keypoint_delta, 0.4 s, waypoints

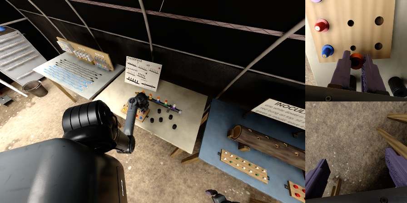R 342 794 -141, 0 100 0, -29 0 96, 94. L -80 826 469, 0 100 0, 68 0 73, 21. Base. Head 73 55. Camera 1719, 0 82 58, 100 0 0

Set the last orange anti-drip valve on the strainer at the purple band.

R500500500 L630439524485501484513501515 B500500500
